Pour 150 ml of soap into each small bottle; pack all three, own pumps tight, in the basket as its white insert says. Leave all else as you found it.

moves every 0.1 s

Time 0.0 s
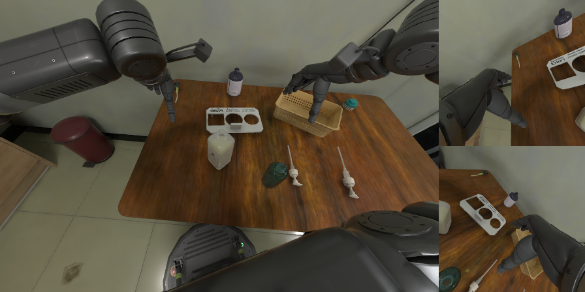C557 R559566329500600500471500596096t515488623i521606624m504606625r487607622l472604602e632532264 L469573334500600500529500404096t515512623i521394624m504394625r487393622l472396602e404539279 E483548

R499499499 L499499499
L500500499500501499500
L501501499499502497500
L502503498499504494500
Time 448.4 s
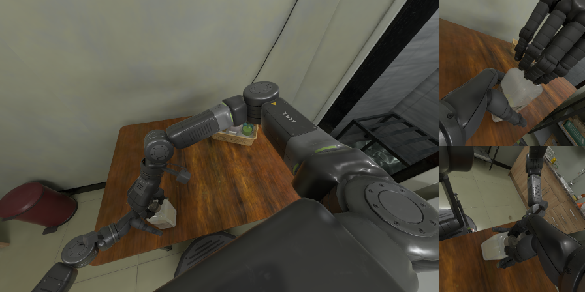C551 R450620286501600500442501419023t515529624i521567626m504568625r488562621l473564610e531559340 L450642286591542504504500400096t515512623i521399626m504394625r488394622l472396603e394605186 E472550

Rt502517495i499486496 Lm500499500
Rt502514496i499489497m501495498
Rt502510497i499491497m500497499
Rt501508498i499492498
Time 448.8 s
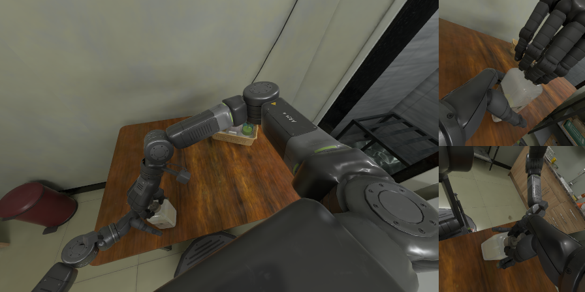C551 R450620286501600500442501419025t515528624i521567626m504568625r488561621l473564610e531559340 L450642286591542504504500400096t515513623i521399626m504394625r488393622l472396602e394605186 E472550

Rt501507498
Rt501510498
Rt501511497i500491498
Rt502513497i500490498m500496499
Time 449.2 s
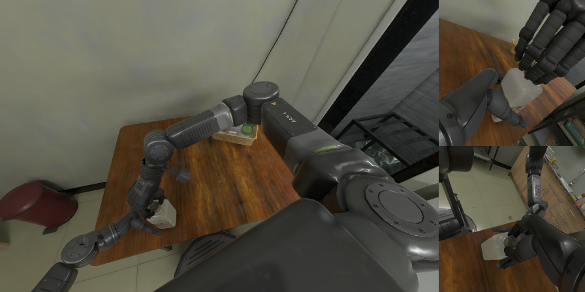C551 R450620286501600500442501419025t515528624i521567626m504568625r488561621l473564610e531559340 L450642286591542504504500400096t515513623i521399626m504394625r488393622l472396602e394605186 E472550

Ri500490497
hold
Rt501512497m501497499 L500499500
Rt501511497i499491498
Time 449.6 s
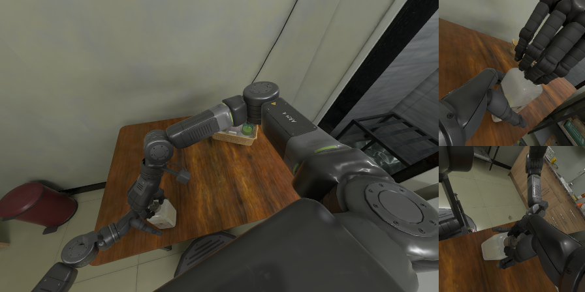C551 R450620286501600500442501419024t515528624i521566625m504568625r488561621l473564610e531559340 L449642286591542504504500400096t515513623i521399626m504394625r488393622l472396602e394605186 E472550

L496497500
R501498501t501512497 L492495500
R501496501 L485491499
R501493500 L479489499
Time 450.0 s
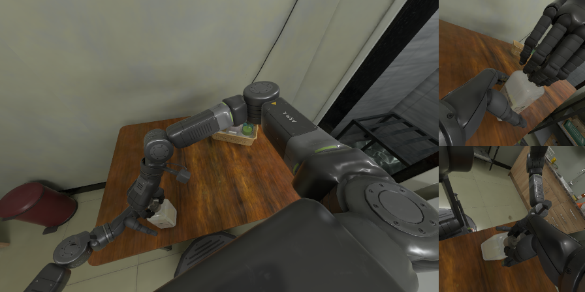C551 R450619287501600500442501419025t515528624i521567626m504568625r488561621l473564610e531559340 L445639286591542504504500400096t515513623i521399626m504394625r488393622l472396602e393604185 E472550

R502488501499501501500t501510497 L473487499
R503483504500502501500 L471486499
R505479511500505500500t501510498e512485504 L472485499
R508478518500508500500t502513497i499490497e516481504 L476486499
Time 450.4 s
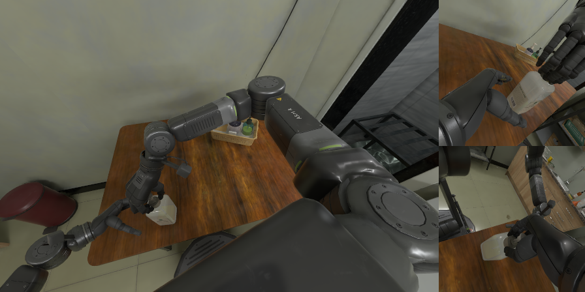C551 R452613289500600500438500422025t515527624i521566626m504568625r488561621l473564610e534556341 L434634286591542504504500400096t515513623i521399626m504394625r488393622l472396602e390600184 E472550

R512478527500513500500t502518495i499488496m500496498e527483505 L481489499
R516480533500516500500t502519494i499487496m500495498e534486504 L487493499
R518481538500518500500t502519495m500495499r500499500l500498500 L493496500
R518481540500519500500
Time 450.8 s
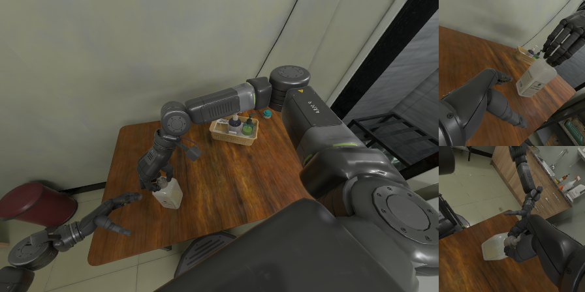C551 R458605303500600500422500437024t515528624i521566626m504568625r488561621l473563610e547550343 L428632285591542504504500400096t515513623i521399626m504394625r488393622l472396602e388597184 E472550

R518481541500519499500 L500499500
R518482540500519499500t502516496
R519485541501518499500t502512497i500489497m500496499
R519488542501518500500t501509498i500491498m500497499e532491495
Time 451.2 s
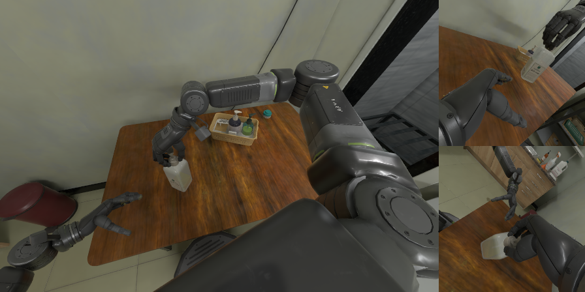C551 R465599319501600500408501460024t516528624i521566626m504567626r488561621l473562610e561546341 L428632285591542504504500400096t515513623i521399626m504394625r488393622l472396602e388597184 E472550

R515491533500514500500t501507498i500493498m500498499e523492495 Le498497500
R509495518500508500500t500505499i499494499m500499500
Rt500504499i499495499
Rt500505499
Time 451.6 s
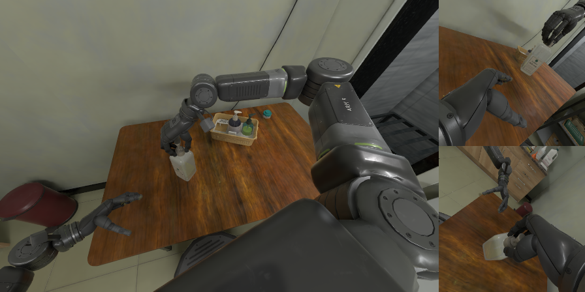C551 R468598326501600500405501469026t515526625i521566626m504568626r488561621l473562610e567544340 L428632285591542504504500400096t515513623i521399626m504394625r488393622l472396602e387597184 E472550

Ri500495499
R500498500t500504499i500496499
hold
R502498503500501500500t500503499
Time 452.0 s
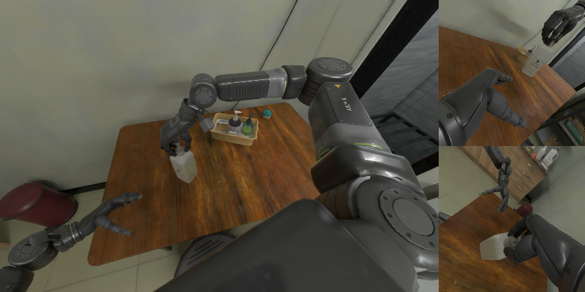C551 R468597326501600500405501469026t515526624i521566626m504568626r488561621l473562610e567544340 L428632285591542504504500400096t515513623i521399626m504394625r488393622l472396602e387597184 E472550

R508497517500507500500
R515495533500513500500t501507499m500498499
R519493542500517500500t501511498i500495499
R520493544501518500500t501514497i500493498m500497499
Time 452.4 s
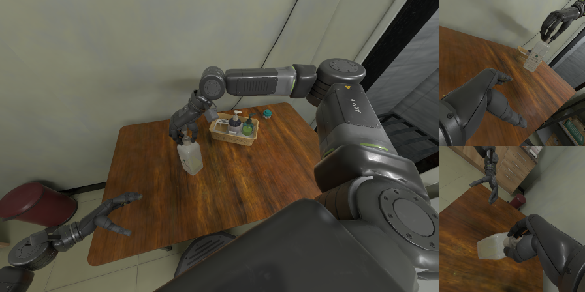C551 R473596339501600500401501487025t515527624i521566626m504568626r488561621l473562610e572544339 L428632285591542504504500400096t515513623i521399626m504394625r488393622l472396602e387597184 E472550

R520493544501518500500t501511498
R519493544500517500500t501508498i499494498m501498499e516494494
R519493543500517499500t500505499i499495499
R519493543501518499500t500504499i499496499
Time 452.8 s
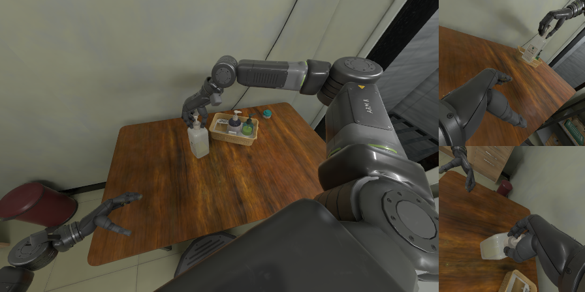C551 R481593357502600500401502511025t515527625i521566626m504568626r488561621l473562610e578542336 L428632285591542504504500400096t515513623i521398626m504394625r488393622l472396602e387597184 E472550

R519493543501518499500i500496499
R519494542500517500500
R519494543500517500500t501506499
R519496542501518500500t501508498i500495499
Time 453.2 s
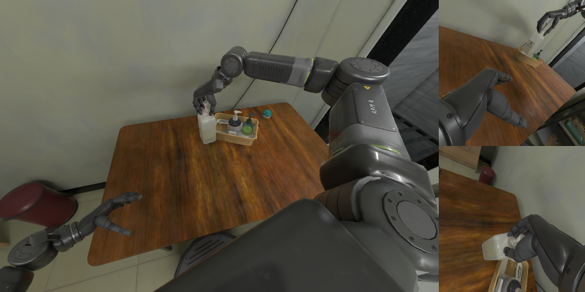C551 R488592374502600499406502535025t515526625i521566626m504567625r488561621l473562610e581542335 L428632285591542504504500400096t515513623i521398625m504394625r488393622l472396602e387597184 E472550

R518497543501519500500t501509498
R518500542501519500500t501510498i499494499r500499500e497497502
R518503541501519499500m500497499e495497502
R518505541501519499500t501508498e493497503
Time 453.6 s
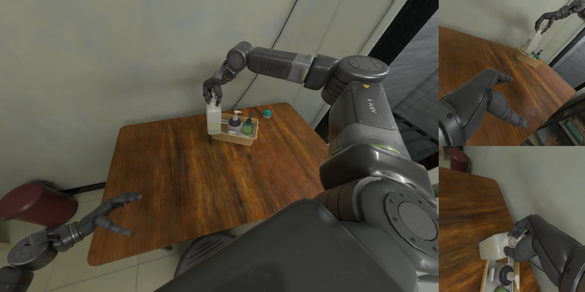C551 R496592391502600499419502559025t515527624i521566626m504568625r488560621l473562610e580541335 L428632285591542504504500400096t515513623i521398625m504394625r488393622l472396602e387597183 E472550

R518506541501519500500t500506499m500498500
R517506540501519500500t500505499i500495499
R516507537501518500500t500504499
R513504531500515500500t500504499i500496499
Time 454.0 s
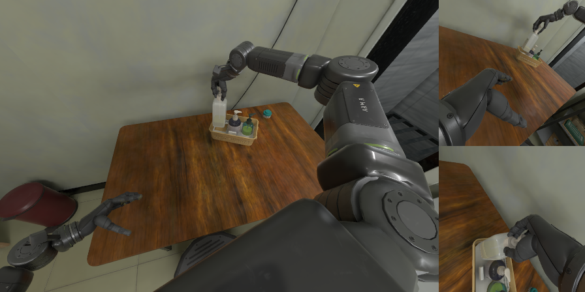C551 R502595407502600499436502577026t515526625i521566626m504568626r488560621l473562610e576542337 L428632285591542504504500400096t515513623i521398625m504394625r488393622l472396602e387597183 E472550

R510503521500511499500t500503499
R507501513501507499500i500497499
R503500505
R502498502501501500500
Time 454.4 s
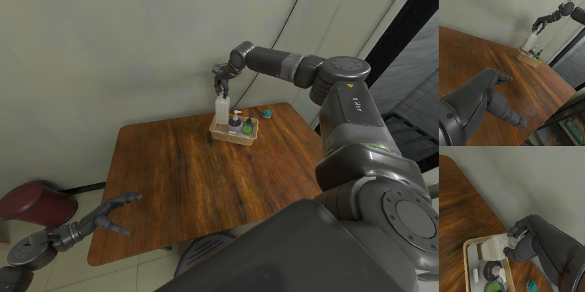C551 R505597412503600499443502582026t515525624i521565626m504567626r488560621l473562610e574543338 L428632285591542504504500400096t515513623i521398625m504394625r488393622l472396602e387597183 E472550

Rt501506499i500497499m500498499
Rt501508499i500496499
R500498499t501509498
hold
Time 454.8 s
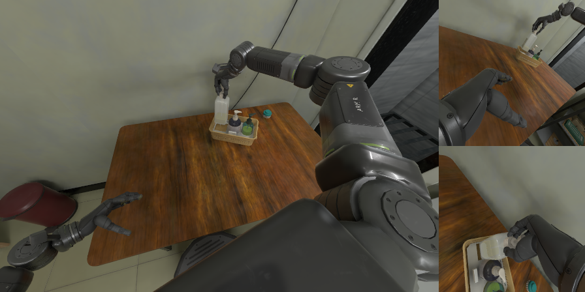C551 R505597412502600499443502582025t516527624i522566626m504567626r488560621l473562610e574543338 L428632285591542504504500400096t515513623i521398625m504394625r488393622l472396602e387597183 E472550

Rt500506499i499496499
Rt500505499
Rt500504499
Rt500504499i500496499m500499499
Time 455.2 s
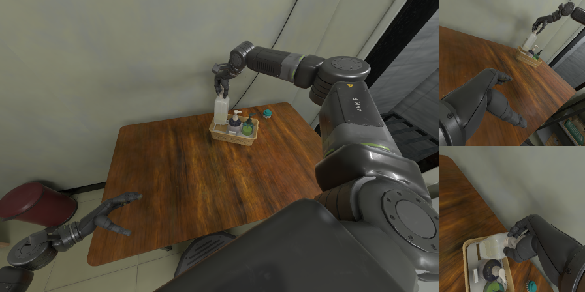C551 R505597412502600499443502582025t515526624i521566626m504567626r488560621l473562610e574543338 L428632285591542504504500400096t515513623i521398625m504394625r488393622l472396602e387597183 E472550

Rm500498499
R500498498t500506499 L500499498
R499498498t501509498i499495499
Rt501511498
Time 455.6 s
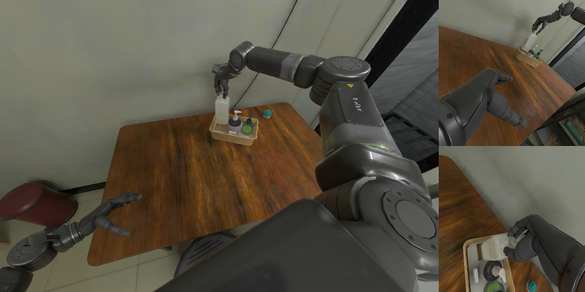C551 R505597412502600499443502582025t515527624i521566626m504567625r488560621l473562610e574543338 L428632285591542504504500400096t515513623i521398625m504394625r488393622l472396602e387596183 E472550

R500498499
Rt500508498
Rt500506499
Rt500504499i500495499m500498500
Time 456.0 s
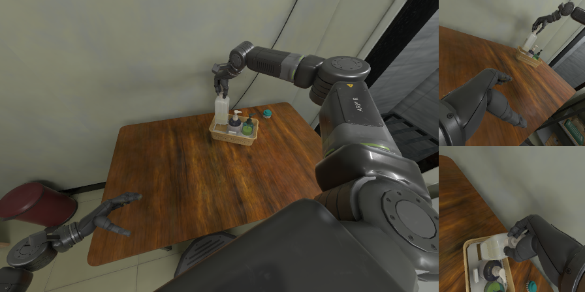C551 R505596412502600499443502582025t515527625i521566626m504568625r488560621l473562610e574543338 L428632285591542504504500400096t515513623i521398625m504394625r488393622l472396602e387596183 E472550

Rt500504499
Rt500503499i500496499
hold
Ri500497499
